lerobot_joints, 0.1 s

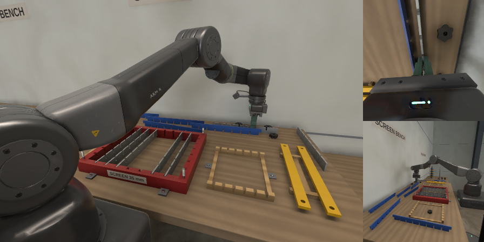R joints 23 78 22 0 80 -114, 733 -356 22, -1 0 -100, 100 1 -1, 4. Torso joints 495. Base. Camera -61 -279 345, 88 30 -36, 31 -95 -2
{"j1.pos": 22.9, "j2.pos": 78.4, "j3.pos": 21.8, "j4.pos": -0.1, "j5.pos": 79.9, "j6.pos": -113.7, "grip.pos": 3, "t1.pos": 495.1, "forward.pos": 0.0, "left.pos": 0.0, "turn_left.pos": 0.0}

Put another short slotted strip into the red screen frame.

{"j1.pos": 23.0, "j2.pos": 78.1, "j3.pos": 21.6, "j4.pos": 0.0, "j5.pos": 80.5, "j6.pos": -113.9, "grip.pos": 0, "t1.pos": 495.3, "forward.pos": 0.0, "left.pos": -0.1, "turn_left.pos": 0.0}
